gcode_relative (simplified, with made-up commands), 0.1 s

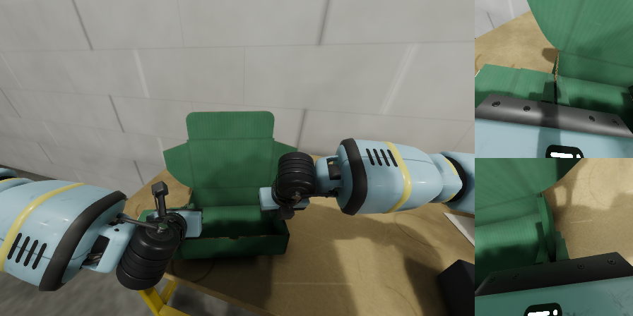R 570 -110 814, 38 1 -93, 6 -100 1, 8. L 564 137 839, 87 1 -50, 1 -100 0, 2. Base. Camera 241 0 1197, 86 0 -51, 0 -100 0

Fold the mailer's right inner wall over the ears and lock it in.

T1 G91 G1 X3.6 Y-0.8 Z-1.2 A-1.0 B-2.0 C0.0 S5.5
T2 G91 G1 X0.0 Y0.0 Z0.0 A0.0 B0.0 C0.0 S0.4
